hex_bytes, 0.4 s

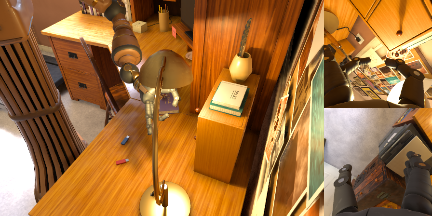R -693 461 160, 0 100 0, 94 0 33, 126, tips 0 -75 145, 23 74 147, 0 74 147, -23 74 147. L 13 551 597, 67 21 -71, 62 -69 37, 31, tips 0 25 129, 23 -103 129, 0 -23 131, -23 -103 129. Camera 816, -3 67 75, 100 4 0

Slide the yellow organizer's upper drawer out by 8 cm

80080080080080080000080080080080080080080080080080080080091B96988B5B497057DC26800800800800800800800800800800800800
